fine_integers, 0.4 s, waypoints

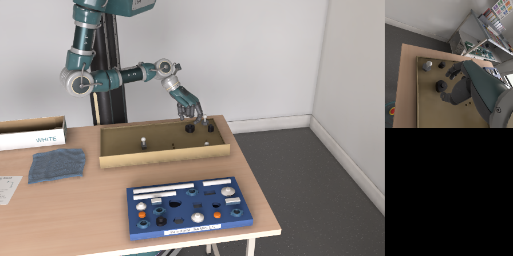R 269 49 799, 0 1 -100, 99 13 0, 44, tips 15 17 124, 24 77 125, 7 76 125, -10 41 66, -21 39 60. Base. Camera 1059 -1209 1600, -46 74 -49, 85 52 0
26864,4894,79855,-20694,-23520,-131,4426,1485,1725,12437,2398,7653,12538,663,7650,12542,-988,4051,6587,-2108,3872,5974,0,0,0

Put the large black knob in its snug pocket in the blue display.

26815,4954,76622,-20880,-23404,-111,4420,1495,1758,12436,2395,7600,12535,660,7596,12539,-996,4044,6539,-2078,3864,5980,-15,15,-4
